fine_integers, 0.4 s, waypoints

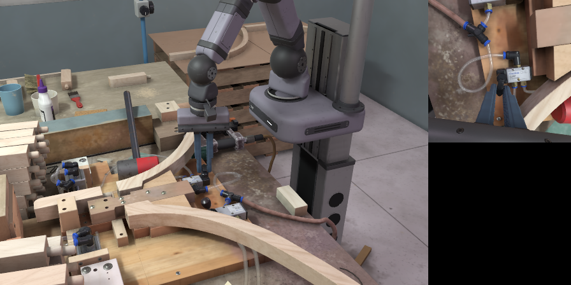R 379 146 877, 0 -1 -100, 96 -28 0, 15. Camera 728 1140 1530, -31 -82 -48, -93 36 0
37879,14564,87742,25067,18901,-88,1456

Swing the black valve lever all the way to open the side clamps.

36790,15084,87742,28640,12893,-95,715
